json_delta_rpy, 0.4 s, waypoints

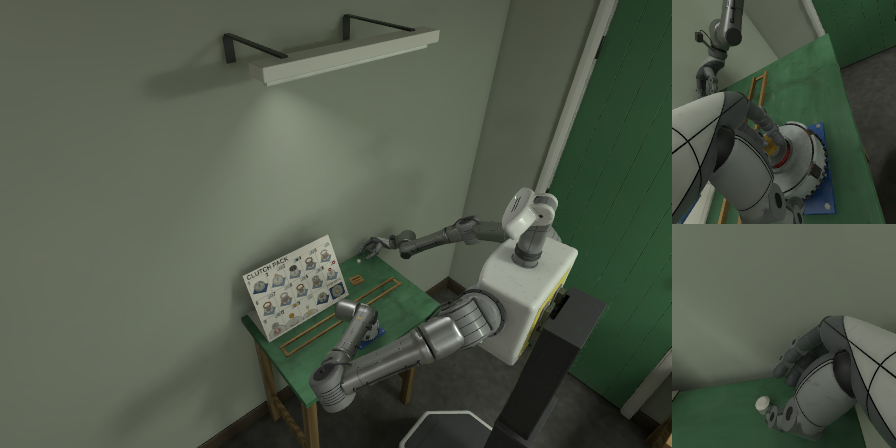R 813 -234 33, 26 76 -60, 94 -33 -1, 32, tips 15 27 134, 26 75 135, 7 75 135, -11 44 71. L 486 146 91, 0 0 -100, -25 97 0, 41, tips 13 -12 129, 19 -91 131, 7 -47 80, -11 -43 71. Camera -149 935 1377, 56 -56 -61, -71 -70 -1

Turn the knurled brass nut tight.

{"right": {"position": {"x": 0.2, "y": 2.1, "z": 0.3}, "rotation": {"roll": -0.1, "pitch": 0.0, "yaw": 0.0}, "thumb": {"thumb_x": -0.2, "thumb_y": 0.1, "thumb_z": 0.1}, "index": {"index_x": 0.0, "index_y": -0.3, "index_z": -0.3}, "middle": {"middle_x": 0.0, "middle_y": -0.3, "middle_z": -0.1}, "ring": {"ring_x": 0.0, "ring_y": -0.3, "ring_z": -0.1}}, "left": {"position": {"x": 5.6, "y": 22.3, "z": -1.7}, "rotation": {"roll": 0.3, "pitch": -0.1, "yaw": 18.8}, "grip": 0.38, "thumb": {"thumb_x": -0.2, "thumb_y": 0.2, "thumb_z": -0.3}, "index": {"index_x": -2.1, "index_y": 2.1, "index_z": -0.1}, "middle": {"middle_x": 0.0, "middle_y": 0.0, "middle_z": -0.5}, "ring": {"ring_x": 0.0, "ring_y": -0.1, "ring_z": -0.1}}}
